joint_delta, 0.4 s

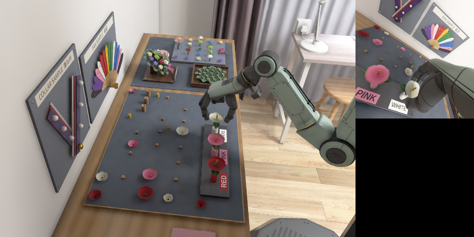R joints 4 -2 133 11 -94 -14, 503 25 112, 2 0 -100, 97 23 2, 51, tips 20 20 148, 31 90 150, 8 90 150, -13 52 67. Torso joints 619. Base. Camera 204 868 809, 37 -68 -63, -86 -50 4

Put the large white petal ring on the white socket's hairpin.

R500500500500500500504t500498500i500502500m500502500r500500500 B500500500
